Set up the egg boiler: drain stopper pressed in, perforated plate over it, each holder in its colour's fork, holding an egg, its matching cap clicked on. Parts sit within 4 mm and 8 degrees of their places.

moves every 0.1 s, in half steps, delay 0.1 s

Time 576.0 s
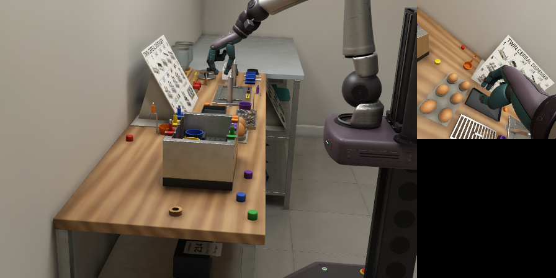C519 R516597710500600501402500520017t515530624i524563626m507563625r490540566l478539560e601509652

R570524655500582500500e456510511
R577528652500580500500
R583530649500580500500
R587532645500580500500
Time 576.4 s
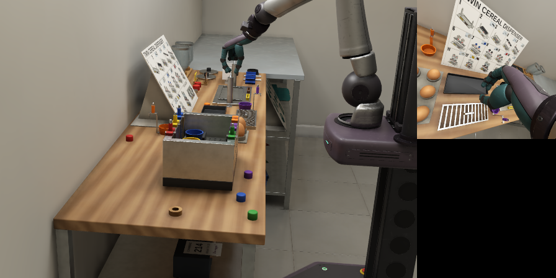C519 R525601732500600500417500556017t515530624i524563626m507563625r490540566l478539560e596510653

R594536642500578500500
R597540636502576500500
R596542626502570498500
R586544607502562498500
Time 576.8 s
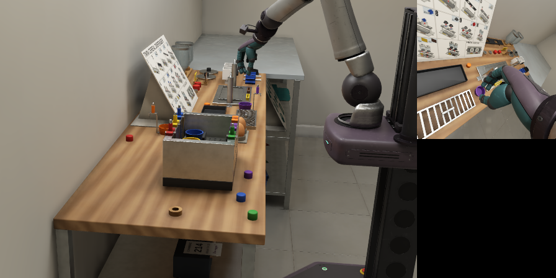C519 R540607755500600500449500586017t515530624i524563626m507563625r490540566l478539560e586514658

R572544585500550500500
R552540557500534500500
R534532534500520500500
R518520516
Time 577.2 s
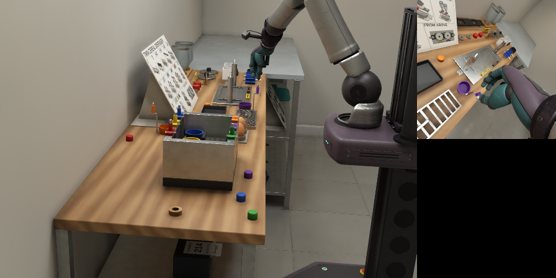C519 R551614769500600499475501597017t515530624i524563626m507563625r490540566l478539560e574521666

R509510507502504500500
hold
R502500498
hold
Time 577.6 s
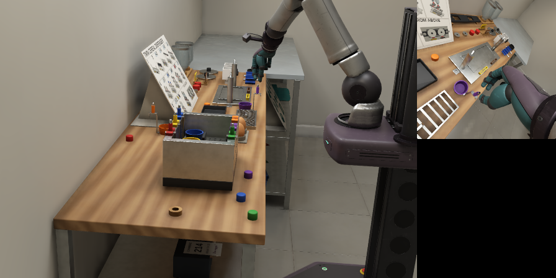C519 R552616770500600500477500597017t515530624i524563626m507563625r490540566l478539560e574522667

hold
hold
hold
R500498496
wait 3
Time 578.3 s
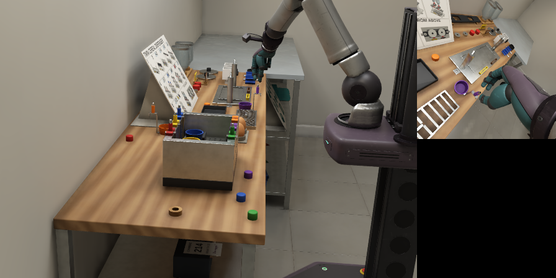C519 R552616770500600500477500597017t515530624i524563626m507563625r490540566l478539560e574522667

hold
R502518496
R502536496500502500500
R502550496
R500552498
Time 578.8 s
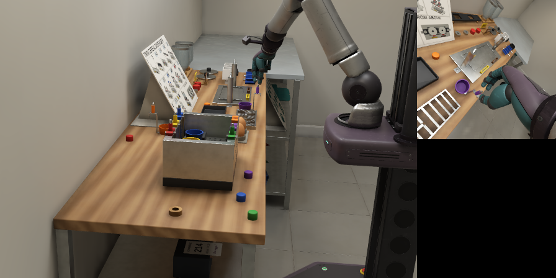C519 R552620769500600500477500597017t515530624i524563626m507563625r490540566l478539560e573523668

R502542498
R502530498
R502516498
hold
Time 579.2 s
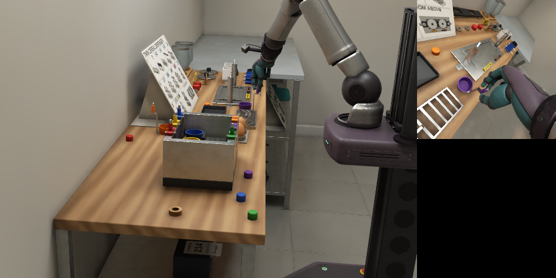C519 R552626769500600500477500597017t515530624i524563626m507563625r490540566l478539560e572524671

hold
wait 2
Rt500505500i500494500m500496500
hold
Rt500505500i500494500m500496500
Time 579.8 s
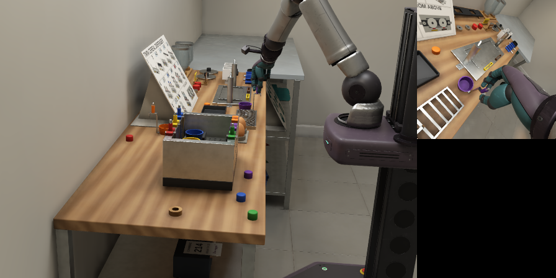C519 R552627769500600500477500597015t515531624i524562626m507562625r490540566l478539560e572524671

Rt500504500i500494499m500495500
Rt500504500i500494500
Rt499500500i500494500m500495500
Rt500504498i499499499m499499499
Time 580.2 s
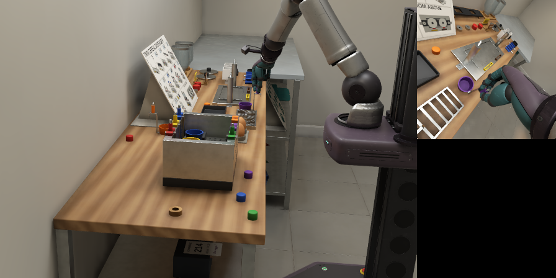C519 R552626769500600500477500597004t515536625i524554626m507556626r490540566l478539560e572524671

Rt501509497i498498498m499498498r500501498l501500498
Rt501514496i498498498m499497498r500500497
Rt501512496i499496498m500496498r500500497l501500497
R502490500t501510497i499494498m500495498r500500497
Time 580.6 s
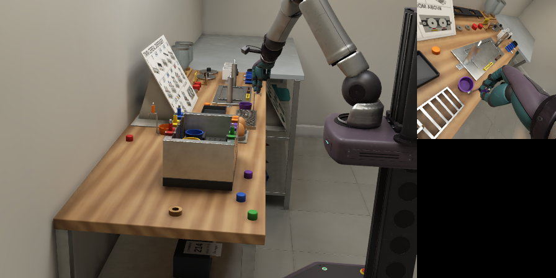C519 R552626769500600500477500597002t515538624i523554626m506557625r490540564l479540558e572524671

R502476500r500500497l501500498
R493454491m500494497r500500497l500500498
R475436473r500500497l500500498e491490444
R452424446e484488417
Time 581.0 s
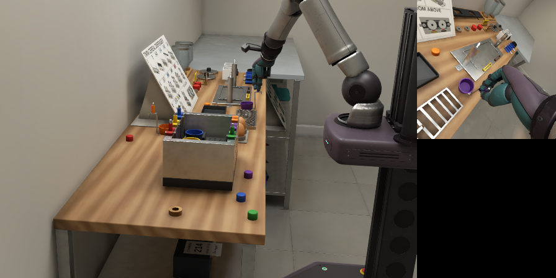C519 R551622769500600500477500597001t515538624i524553625m506556625r490540561l479540555e572523667

R427422419500500502500r500501497l500501498e481490393
R410426395
R404432380500500502500
R405438370r500501498l500501498
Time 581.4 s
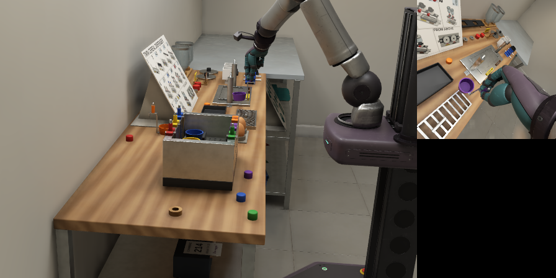C519 R540611756499600500477500597001t515538624i524553625m506556625r490541558l478541553e569522649

R407444364500498502500
R412450359
R419454355502498502500r499502499e515516375
R425456350e521520376
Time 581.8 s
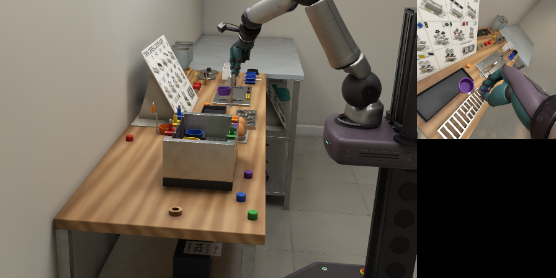C519 R525602734499600500477499597001t515538624i524553625m506556625r490542556l478541551e571523629

R434458347500500502500e529524379
R440460342500500502500e538524384
R449462339500500502500e544528388
R457464336500498502500e551530391
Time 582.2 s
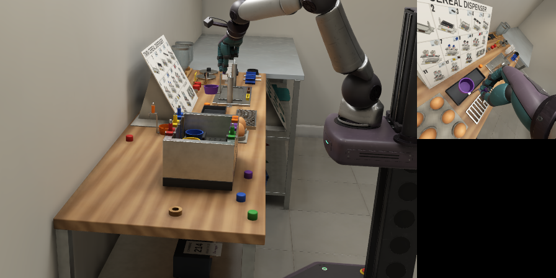C519 R515596712498600501477498597001t515538624i524553625m506556625r489543556l478542551e574526614

R467466335500498502500
R476468332500498502500
R484470331
R492474330500498502500
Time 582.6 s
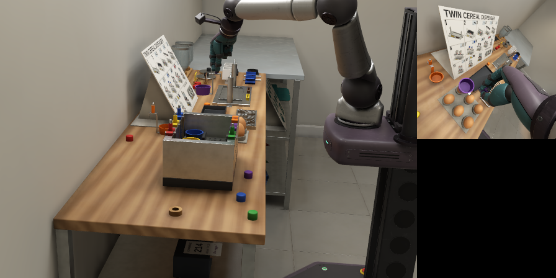C519 R508590682496600502476497597001t515538624i524553625m506556625r489543556l478542551e586532593

R502476331
R510478330500500502500
R518482331500500502500
R524486332
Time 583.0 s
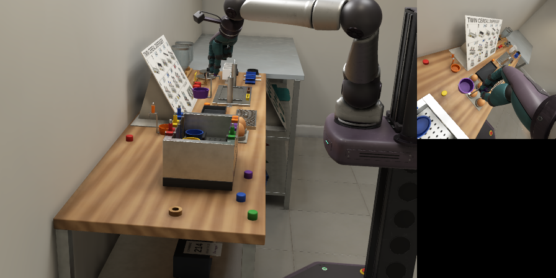C519 R508586654495600503476496597001t515538624i524553625m506556625r489543556l478542551e599539581

R530488332500498502500e579546447
R538494335
R541498340
R543508356
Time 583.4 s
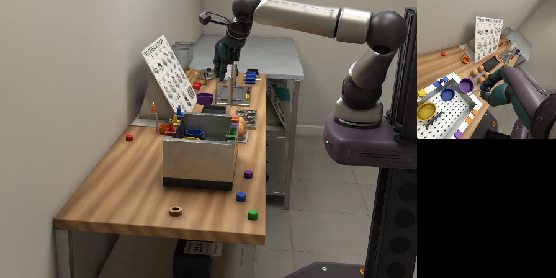C519 R513584627493600503476495597001t515538624i524553625m506556625r489543556l478542551e612546574

R539516378498500502500
R531524413
R518526448
R511522475
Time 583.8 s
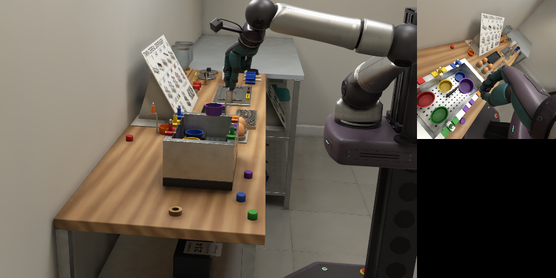C519 R519586609492600503476495597001t515538624i524553625m506556625r489543556l478542551e619550571

R505514491
R502506498
hold
hold
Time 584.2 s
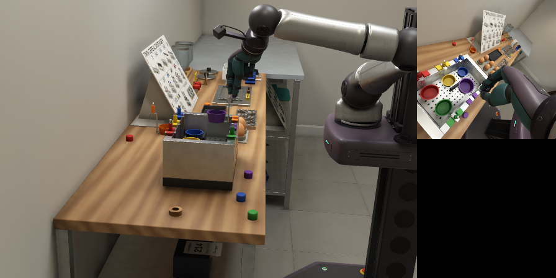C519 R520589606493600502476496597001t515538624i524553625m506556625r489543556l478542551e621552570

hold
hold
hold
R501500506
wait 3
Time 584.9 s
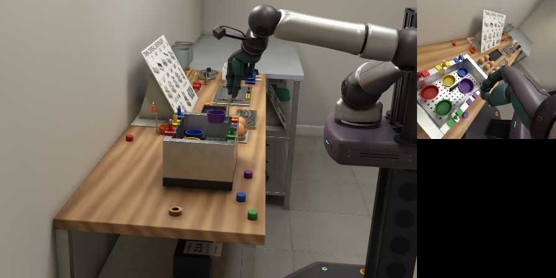C519 R520589606493600502476496597001t515538624i524553625m506556625r489543556l478542551e621552570

R500498502
hold
hold
R500516502504490498500
R500536500508480497500
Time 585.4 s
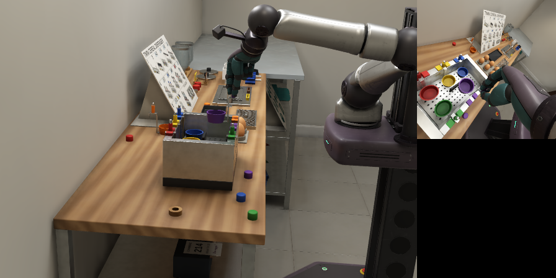C519 R520590606493600503475496597001t515538624i524553625m506556625r489543556l478542551e621552570

R502560500508480497500
R502572500
R506570501
R508564501e508532485
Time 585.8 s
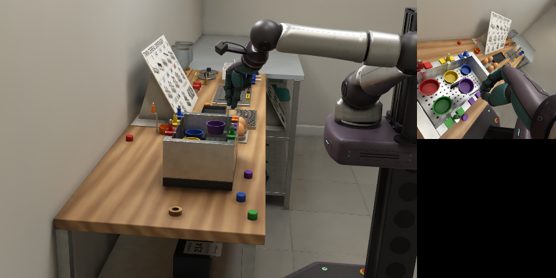C519 R520598606494600506467493594001t515538624i524553625m506556625r489543556l478542551e623554569

R508552501
R506542503
R504532502
R502524502t500509497
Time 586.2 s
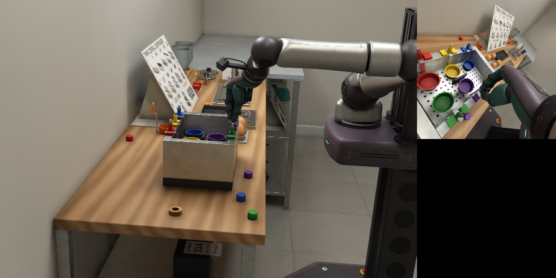C519 R521607606494600506466492594001t515538624i524553625m506556625r489543556l478542551e624558567

R502516502
hold
hold
hold
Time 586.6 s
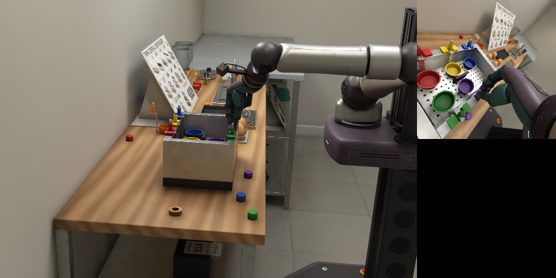C519 R521610606494600506466492594001t515538624i524553625m506556625r489543556l478542551e624559566

hold
R500500502t500505499i499498499m500497499
R500502502t500501500i500499500m500499500
Rt500498500i500502500m500502500
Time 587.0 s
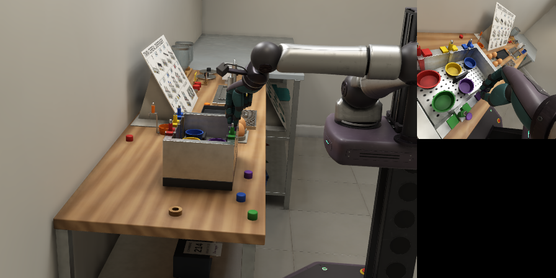C519 R521610606494600506466492594002t515538624i524554625m506556625r489543556l478542551e624559566

R502498502t500496500i500504500m500504500
R502478502t500493500i501509500m500507500r500499502l500499501
R500456504t500493500i500509500m500506500r501496503l501497503
R488434519t500497500i500505500m500502500r500499505l501498505
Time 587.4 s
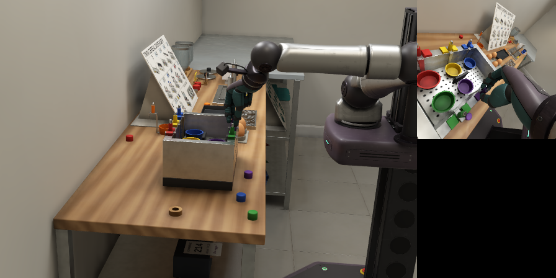C519 R521609606494600506466492594013t515532624i524560626m506562625r490542557l478541552e624559566

R473426541r500499504l501499503
R447430574498500498500r500501505l500500502
R427440604498498498500l500500502
R410454626498498498500r500501503
